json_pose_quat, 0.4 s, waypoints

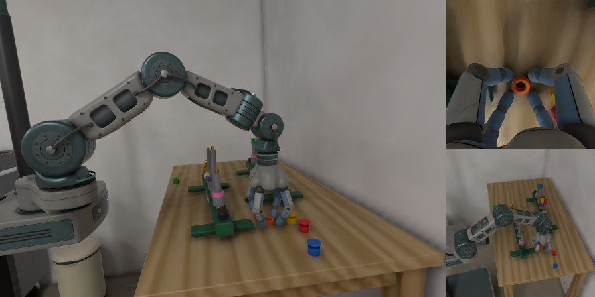R 636 -115 838, 0 0 -100, 63 -78 0, 42, tips 0 -31 158, 30 0 157, 0 30 157, -31 0 158. Base. Camera 369 -731 1150, 23 96 -16, 97 -24 -6
{"arm": {"position": [0.636, -0.115, 0.838], "rotation": [0.002, -0.942, -0.334, 0.001], "gripper": 0.042, "thumb": [0.000, -0.031, 0.158], "index": [0.030, 0.000, 0.157], "middle": [0.000, 0.030, 0.157], "ring": [-0.031, 0.000, 0.158]}, "base": [0.000, 0.000, 0.000]}

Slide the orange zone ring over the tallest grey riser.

{"arm": {"position": [0.636, -0.115, 0.836], "rotation": [0.000, -0.941, -0.338, 0.003], "gripper": 0.030, "thumb": [0.000, -0.023, 0.158], "index": [0.023, 0.000, 0.157], "middle": [0.000, 0.024, 0.157], "ring": [-0.024, 0.000, 0.158]}}
